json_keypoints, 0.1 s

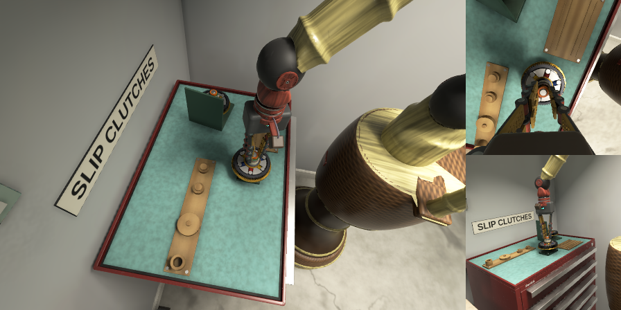R 463 212 106, 0 -1 -100, -87 -50 0, 22. Camera 452 542 609, 11 -51 -85, -94 -33 8
{"arm": {"points": [463.0, 212.3, 225.6, 480.9, 222.1, 105.5, 444.7, 201.3, 105.7]}}

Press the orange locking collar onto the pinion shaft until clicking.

{"arm": {"points": [462.9, 212.4, 228.4, 477.1, 219.7, 108.4, 449.1, 203.7, 108.5]}}
